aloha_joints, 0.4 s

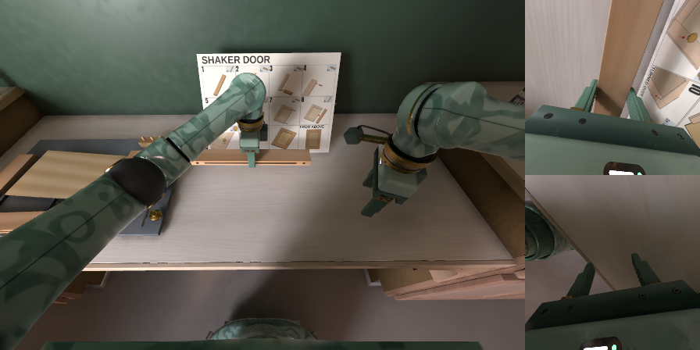R joints 92 59 -81 130 124 -114 39, 402 -231 902, 0 1 -100, 94 -34 0, 66. L joints 73 1 -53 62 93 -130 2, 591 30 823, 0 0 -100, 100 -1 0, 50. Torso joints 244. Base. Head 0 53. Camera 183 -2 1269, 60 0 -80, 0 -100 0
[1.274, 0.009, -0.926, 1.076, 1.618, -2.261, 0.037, 0.45, 1.612, 1.026, -1.417, 2.276, 2.164, -1.993, 0.676, 0.60, 0.244, 0.000, 0.000, 0.000, 0.000, 0.922]

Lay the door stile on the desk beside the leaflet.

[1.275, 0.007, -0.927, 1.074, 1.618, -2.262, 0.038, 0.36, 1.610, 1.027, -1.416, 2.277, 2.162, -1.992, 0.674, 0.60, 0.244, 0.004, -0.011, 0.027, -0.001, 0.922]
